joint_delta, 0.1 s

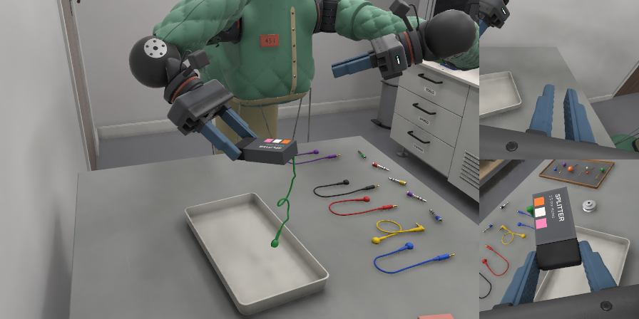R joints 125 -10 128 94 -71 -81 64, 912 -467 211, 66 49 -56, 57 -82 -4, 47. L joints 86 14 -71 74 142 -73 115, 803 -212 281, -49 -80 -35, -85 52 1, 13. Torso joints 531. Camera 1528 -730 526, -82 34 -46, 39 92 0

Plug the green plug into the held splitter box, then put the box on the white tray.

R474450489508533625598490
